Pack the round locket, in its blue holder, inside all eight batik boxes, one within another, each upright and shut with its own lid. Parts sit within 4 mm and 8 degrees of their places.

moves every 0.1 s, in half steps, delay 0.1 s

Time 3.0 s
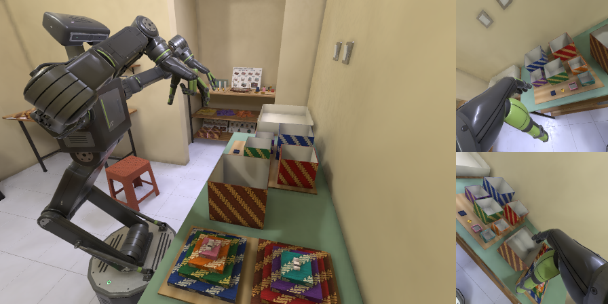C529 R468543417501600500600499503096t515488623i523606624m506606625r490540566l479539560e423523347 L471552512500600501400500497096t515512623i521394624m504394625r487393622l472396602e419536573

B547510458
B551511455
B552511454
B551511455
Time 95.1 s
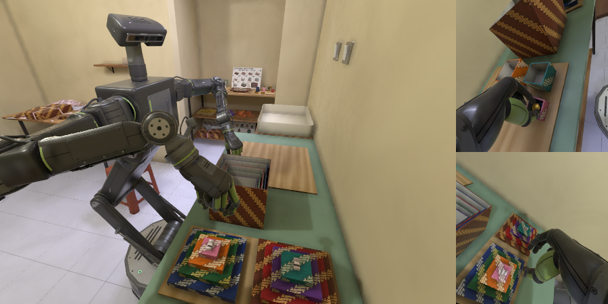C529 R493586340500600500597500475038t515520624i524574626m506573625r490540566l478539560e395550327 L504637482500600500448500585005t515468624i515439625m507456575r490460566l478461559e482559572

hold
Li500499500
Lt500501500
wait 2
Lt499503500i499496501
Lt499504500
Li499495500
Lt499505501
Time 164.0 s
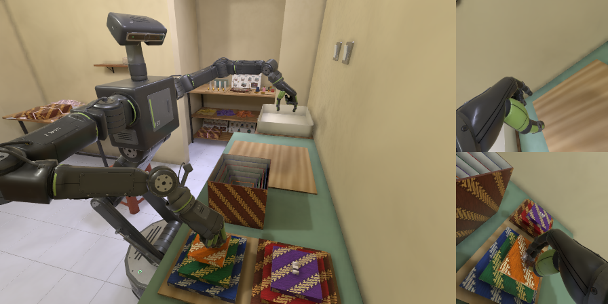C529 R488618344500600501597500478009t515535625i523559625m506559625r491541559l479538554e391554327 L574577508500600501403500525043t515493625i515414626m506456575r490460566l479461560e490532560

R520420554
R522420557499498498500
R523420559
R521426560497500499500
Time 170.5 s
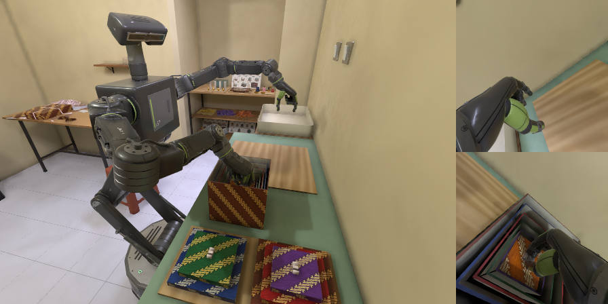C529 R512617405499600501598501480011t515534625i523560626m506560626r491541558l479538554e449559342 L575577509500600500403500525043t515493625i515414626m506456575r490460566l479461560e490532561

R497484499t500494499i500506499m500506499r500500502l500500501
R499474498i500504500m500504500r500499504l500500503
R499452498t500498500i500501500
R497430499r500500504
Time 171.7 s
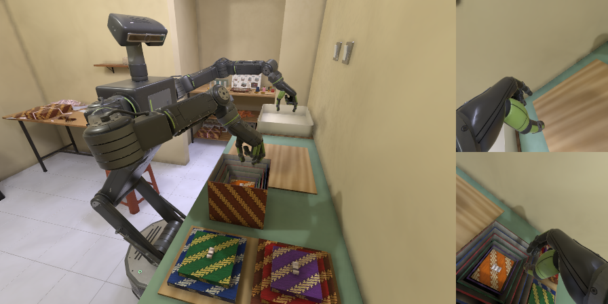C529 R518584393500600501598501479021t515528625i523565625m506565625r490540566l479539559e444544339 L574577509500600500403500525043t515493625i515414626m506456575r490460566l479461560e490533561

R535536409
R535536409
R536536411500502500500
R535538412
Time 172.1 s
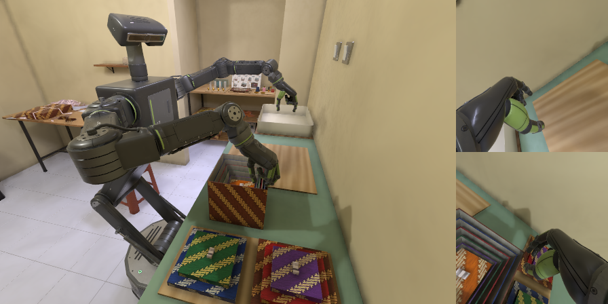C529 R527593370499600501598501479021t515528625i523565625m506565625r490540566l479539559e437549335 L574577508500600500403500525043t515493625i515414626m506456575r490460566l479461560e490533561

R535542412
R535542412
R534542415501502497500
R534542415
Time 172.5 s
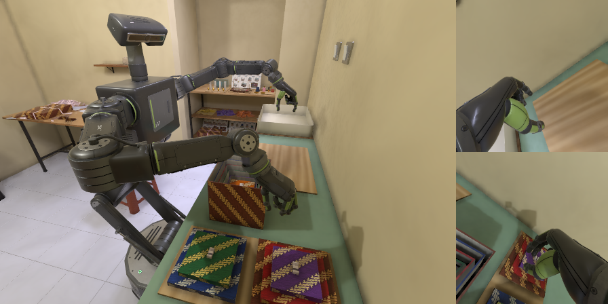C529 R534602353499600501598502478021t515528625i523565625m506565625r490540566l479539559e436553334 L575577508500600500403500525043t515493625i515414626m506456575r490460566l479461560e490533561

R534542415
R533542420
R528548435
R521550454499502498500
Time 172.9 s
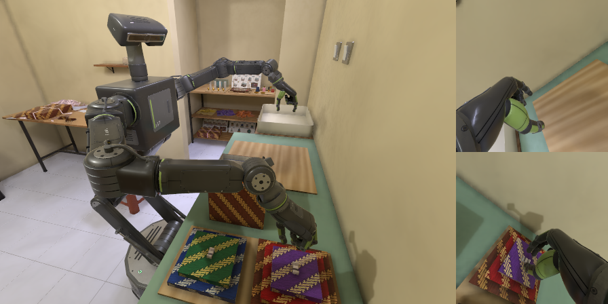C529 R541612335499600501597501478021t515528625i523565625m506565625r490540566l479539559e440558336 L575577508500600501403500525043t515493625i515414626m506456575r490460566l479461560e490533561

R510546478
R501538494
R498522501
R498508501
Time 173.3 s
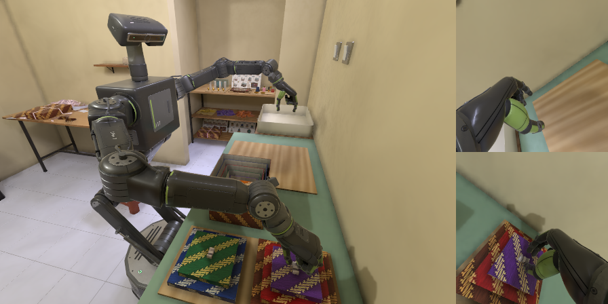C529 R543622330499600501597501477021t515528625i523565625m506565625r490540566l479539559e444562339 L575577508500600501403500525043t515493625i515414626m506456575r490460566l479461560e490533561

R498502501
hold
hold
hold
hold
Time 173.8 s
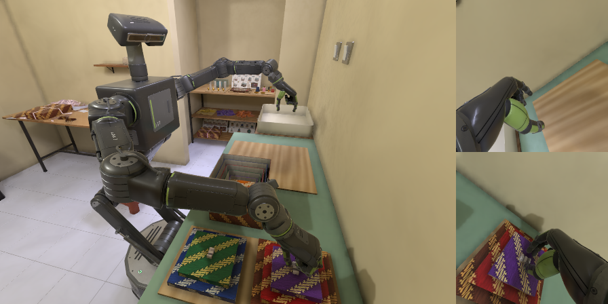C529 R544623330500600501597501477021t515528625i523565625m506565625r490540566l479539559e444563339 L574577508500600500403500525043t515493625i515414626m506456575r490460566l479461560e490533561

hold
hold
R497496502
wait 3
R499500503
R499502503500498500500
R498504501
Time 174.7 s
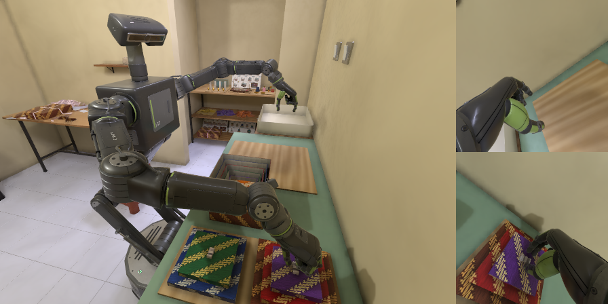C529 R544623330500600501597501477021t515528625i523565625m506565625r490540566l479539559e444563339 L574577508500600500403500525043t515493625i515414626m506456575r490460566l479461560e490533561

R498506501
R498508501
R498506501
R498506501
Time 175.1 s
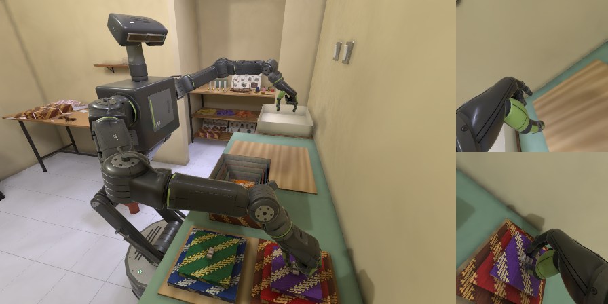C529 R544625330499600501597501478021t515528625i523565625m506565625r490540566l479539559e445564340 L574577508500600500403500525043t515493625i515414626m506456575r490460566l479461560e490533561

R497506499
R497506499
R498506501
R497508502
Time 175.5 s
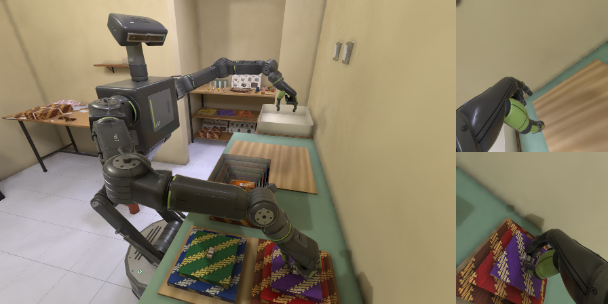C529 R544627330500600501597501478021t515528625i523565625m506565625r490540566l479539559e445565340 L574577508500600500403500525043t515493625i515414626m506456575r490460566l479461560e490533561

R498498501
Rm500501500
R498498501
hold
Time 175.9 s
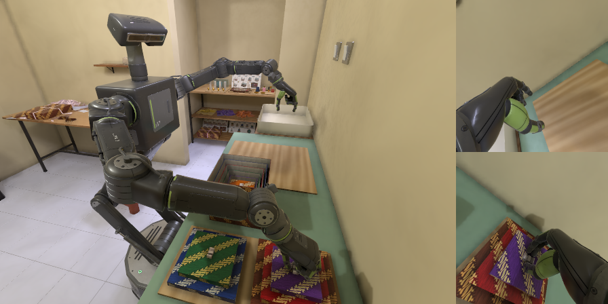C529 R544627330500600501597501478021t515529625i523565625m506565625r490540566l479539559e445565340 L574577508500600500403500525043t515493625i515414626m506456575r490460566l479461560e490533561

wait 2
Rt501502499m500499500
Rt501506500i500496500m500495500
R496496500
Rt500504500i500496500m500495500
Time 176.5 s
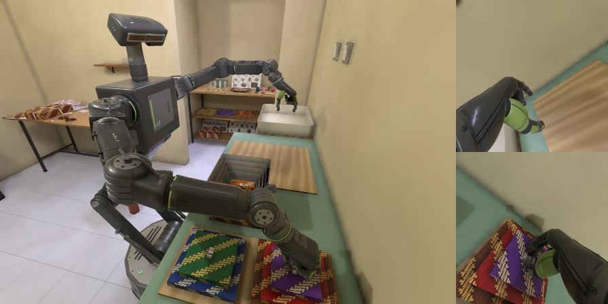C529 R544627330500600501597501478015t515532624i523563625m506562625r490540566l479539559e445565340 L574577508500600500403500525043t515493625i515414626m506456575r490460566l479461560e490533561

Rt499500500i500496500m500495500
Ri500496500m500500499
Rt500503499i501500500m500499499
Rt501510497i500499499m500497499r500500499l500500499
Rt501516495i499496498m500493498r500500497l501500497
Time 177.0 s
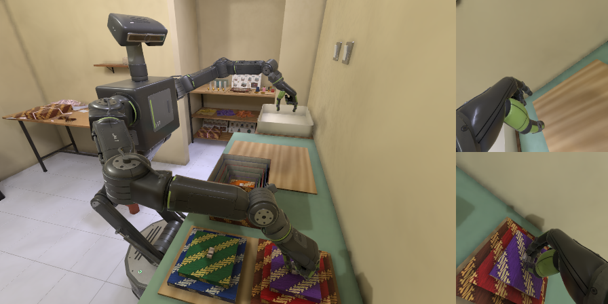C529 R544627330500600501597501478012t515532625i524559626m506560625r490540566l479539559e445565340 L574577508500600500403500525043t515493625i515414626m506456575r490460566l479461560e490533561

Rt501517495i498493498m499492497
Rm499492496r500500497l501501497
Rt501515495i499493498r500500497
Rl500500498
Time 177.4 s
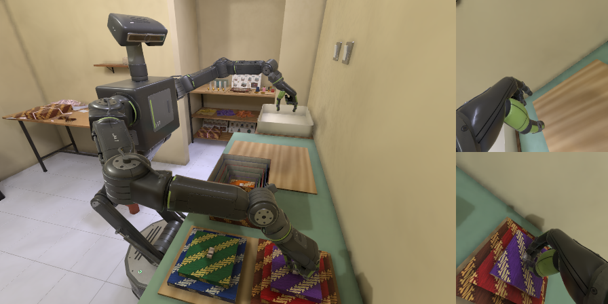C529 R544627330500600501597501478009t515535624i523560625m506559625r491540563l479540556e445565340 L574577508500600500403500525043t515493625i515414626m506456575r490460566l479461560e490533561

Rr500500497l500500498
hold
Rr499500497l501499499
hold
Rl501499501
Rl501499501
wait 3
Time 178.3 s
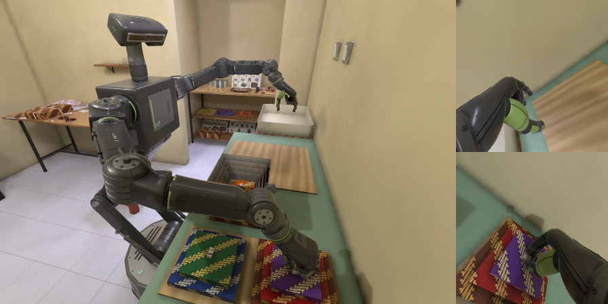C529 R544627330500600501597501478009t515535624i524559625m506559625r490540558l479538554e445565340 L574577508500600500403500525043t515493625i515414626m506456575r490460566l479461560e490533561

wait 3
R498486501
R498472501
R497448502
R494430509
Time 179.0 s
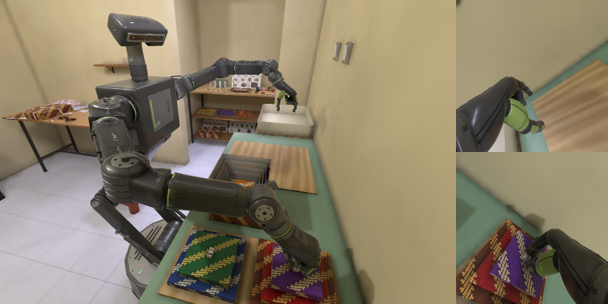C529 R544623330499600501597501478009t515535624i524560625m506559625r490540558l479538554e444564339 L575577508500600501403500525043t515493625i515414626m506456575r490460566l479461560e490533561

R486422530
R477420550497500499500
R471420563
R469420567
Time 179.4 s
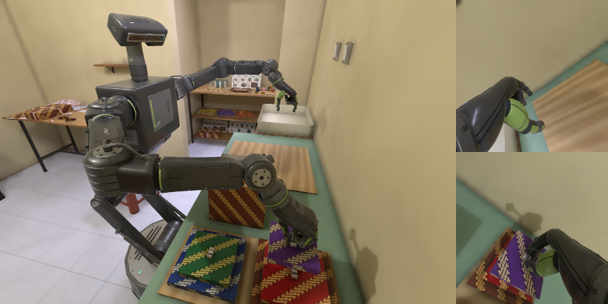C529 R540606338500600500597500478009t515535624i524560625m506559625r490540558l479538554e440557336 L574577508500600501403500525043t515493625i515414626m506456575r490460566l479461560e490533561

R469424567500500500500
R470428569499498498500
R466444578
R462460585498500501500
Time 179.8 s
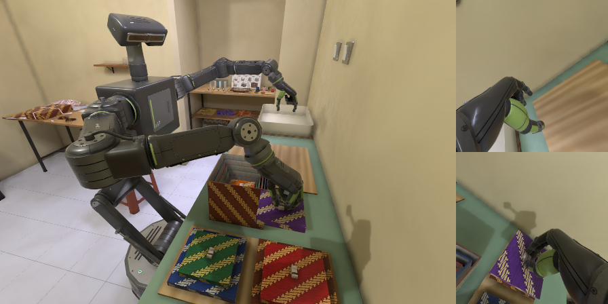C529 R534590353502600499598498478009t515535624i524560625m506559625r490540558l479538554e436551334 L574577508500600500403500525043t515493625i515414626m506456575r490460566l479461560e490533561

R459468592497500499500
R458470595
R456470596497498499500
R456472596e528474518
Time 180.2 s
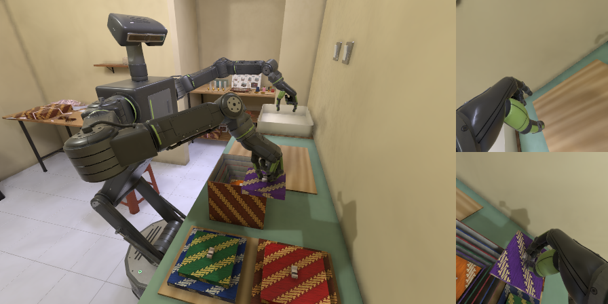C529 R525584373503600497598497478009t515535624i524560625m506559625r490540558l479538554e437547335 L574577508500600500403500525043t515493625i515414626m506456575r490460566l479461560e490533561

R459470597
R459474592499500498500
R462490586
R465510576497498499500
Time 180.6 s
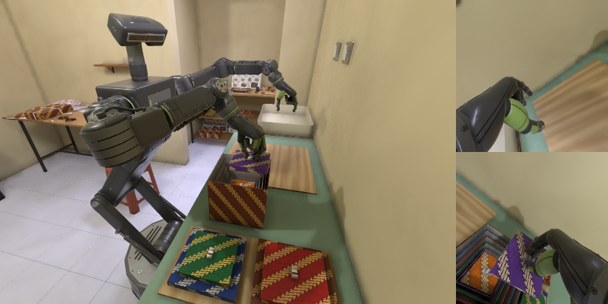C529 R517578394504600495598495479009t515535624i524560625m506559625r490540558l479538554e443542339 L575577509500600500403500525043t515493625i515414626m506456575r490460566l479461560e490533561

R474540556
R482566535
R489578516
R493576504
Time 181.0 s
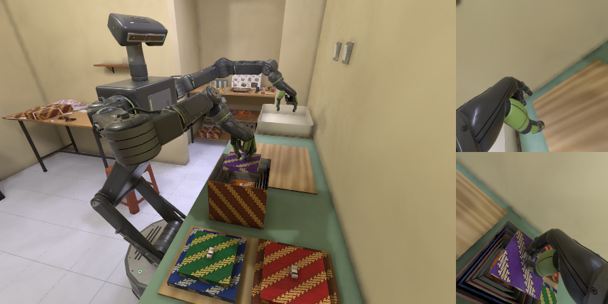C529 R512589405504600494598495480009t515535624i524560625m506559625r490540558l479538554e450544343 L575577509500600500403500525043t515493625i515414626m506456575r490460566l479461560e490533561

R496562500
R496544498
R497526499
R497512499
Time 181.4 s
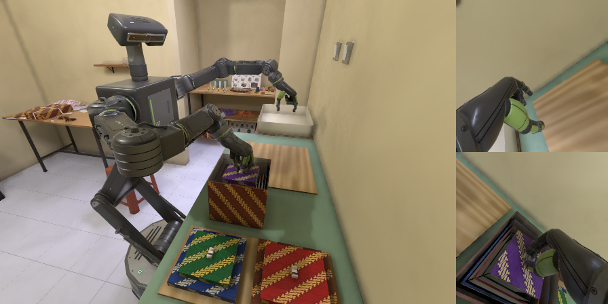C529 R512602406504600494598495480009t515535624i524560625m506559625r490540558l479538554e451551344 L575577508500600500403500525043t515493625i515414626m506456575r490460566l479461560e490533561

hold
hold
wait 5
R498498497
hold
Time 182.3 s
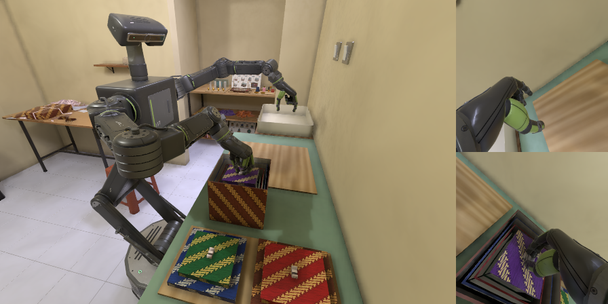C529 R512603406504600494598495480009t515535624i524560625m506559625r490540558l479538554e451552344 L575577509500600500403500525043t515493625i515414626m506456575r490460566l479461560e490533561

hold
hold
R497500499502500499500
R497502499502500496500
R497504499502500496500
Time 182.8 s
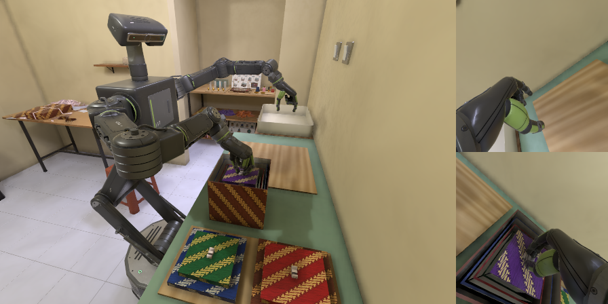C529 R512603406504600495598495480009t515535624i524560625m506559625r490540558l479538554e451552343 L575577509500600500403500525043t515493625i515414626m506456575r490460566l479461560e490533561

R496506498
R497508499
R497508499
R497508499
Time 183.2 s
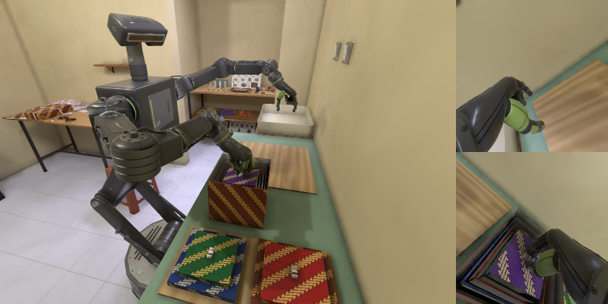C529 R512605405506600496598494480009t515535624i524560625m506559625r490540558l479538554e450554343 L575577509500600500403500525043t515493625i515414626m506456575r490460566l479461560e490533561

R497508499
R498508501499498498500
R497508502
R496510500
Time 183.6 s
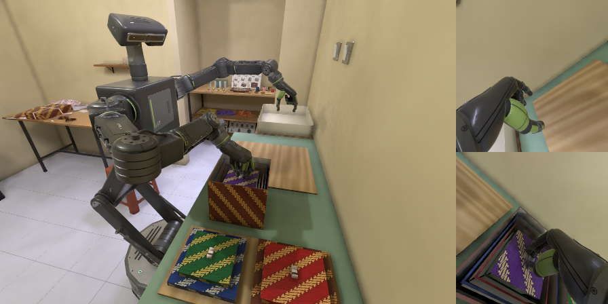C529 R512607406506600495598493480009t515535624i524560625m506559625r490540558l479538554e451555343 L575577509500600500403500525043t515493625i515414626m506456575r490460566l479461560e490533561

R497510499
R499508498
R500504496
R501504494
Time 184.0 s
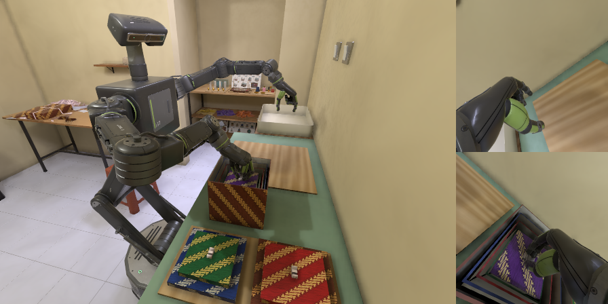C529 R512609406506600495598493480009t515535624i524560625m506559625r490540558l479538554e451556343 L575577509500600500403500525043t515493625i515414626m506456575r490460566l479461560e490533561

R500506496503500501500
R498506497
R498506497503500501500
R497506499
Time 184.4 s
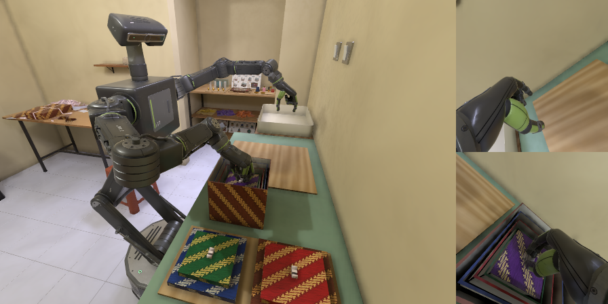C529 R512611405506600496598494480009t515535624i524560625m506559625r490540558l479538554e450557342 L575577509500600500403500525043t515493625i515414626m506456575r490460566l479461560e490533561

R497506499503500501500
R497508499504500502500
R498508497506500506500
R500506496508500505500
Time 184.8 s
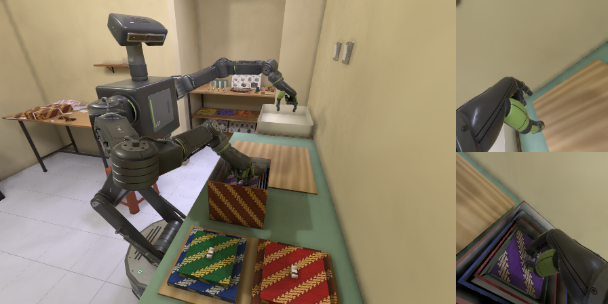C529 R512613405504600499598496480009t515535624i524560625m506559625r490540558l479538554e449558342 L575577509500600500403500525043t515493625i515414626m506456575r490460566l479461560e490533561

hold
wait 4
Rt501509497i499496499m500495498l500499500
R497496499t500502500i500499500m500499500l500500501
R497494499t500498500i500502500m500502500l500501500
